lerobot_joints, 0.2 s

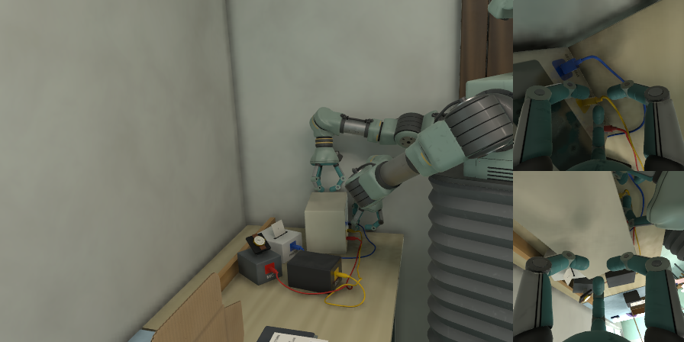R joints 72 -2 -42 39 102 -130 -77, 622 -28 191, -14 21 -97, -89 41 21, 28, tips 0 -23 133, 19 11 132, -19 11 132. L joints 58 -9 -78 64 66 -100 137, 553 -121 51, 35 0 -94, -76 -58 -29, 29, tips 0 22 133, 20 -11 133, -20 -11 133. Torso joints 431. Base. Camera -282 1076 625, 73 -65 -24, -68 -73 -8
{"right_j1.pos": 72.3, "right_j2.pos": -1.7, "right_j3.pos": -42.5, "right_j4.pos": 39.2, "right_j5.pos": 102.0, "right_j6.pos": -129.7, "right_j7.pos": -77.1, "right_grip.pos": 20, "right_thumb_x.pos": 0.0, "right_thumb_y.pos": -23.5, "right_thumb_z.pos": 132.5, "right_index_x.pos": 18.7, "right_index_y.pos": 10.8, "right_index_z.pos": 132.2, "right_middle_x.pos": -18.6, "right_middle_y.pos": 10.8, "right_middle_z.pos": 132.1, "left_j1.pos": 58.1, "left_j2.pos": -8.8, "left_j3.pos": -78.3, "left_j4.pos": 64.4, "left_j5.pos": 65.6, "left_j6.pos": -100.0, "left_j7.pos": 137.3, "left_grip.pos": 20, "left_thumb_x.pos": 0.0, "left_thumb_y.pos": 22.4, "left_thumb_z.pos": 132.7, "left_index_x.pos": 19.7, "left_index_y.pos": -11.2, "left_index_z.pos": 132.9, "left_middle_x.pos": -19.6, "left_middle_y.pos": -11.4, "left_middle_z.pos": 132.9, "t1.pos": 431.1, "forward.pos": 0.0, "left.pos": 0.0, "turn_left.pos": 0.0}

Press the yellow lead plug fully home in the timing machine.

{"right_j1.pos": 72.4, "right_j2.pos": -1.8, "right_j3.pos": -42.5, "right_j4.pos": 39.2, "right_j5.pos": 102.0, "right_j6.pos": -129.7, "right_j7.pos": -77.1, "right_grip.pos": 20, "right_thumb_x.pos": 0.0, "right_thumb_y.pos": -22.3, "right_thumb_z.pos": 132.5, "right_index_x.pos": 19.7, "right_index_y.pos": 10.8, "right_index_z.pos": 132.2, "right_middle_x.pos": -19.6, "right_middle_y.pos": 10.4, "right_middle_z.pos": 132.6, "left_j1.pos": 58.1, "left_j2.pos": -8.9, "left_j3.pos": -78.4, "left_j4.pos": 63.9, "left_j5.pos": 65.0, "left_j6.pos": -99.2, "left_j7.pos": 136.7, "left_grip.pos": 21, "left_thumb_x.pos": 0.0, "left_thumb_y.pos": 23.1, "left_thumb_z.pos": 133.5, "left_index_x.pos": 19.5, "left_index_y.pos": -10.7, "left_index_z.pos": 132.5, "left_middle_x.pos": -19.5, "left_middle_y.pos": -11.3, "left_middle_z.pos": 133.0, "t1.pos": 431.1, "forward.pos": -0.1, "left.pos": -0.1, "turn_left.pos": 0.0}
